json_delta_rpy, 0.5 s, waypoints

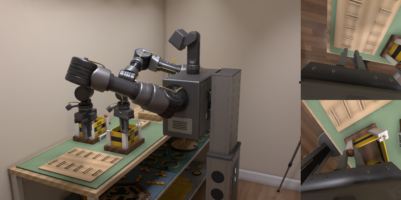R 405 74 140, 0 0 -100, 97 -26 0, 21. L 453 324 192, 0 0 -100, 0 -100 0, 21. Base. Camera -464 1445 727, 44 -86 -25, -89 -45 -2

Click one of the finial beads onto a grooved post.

{"right": {"position": {"x": 0.2, "y": 0.2, "z": -2.2}, "grip": 0.28}, "left": {"position": {"x": 1.2, "y": 0.1, "z": -0.2}, "rotation": {"roll": 0.0, "pitch": 0.1, "yaw": 0.0}}}
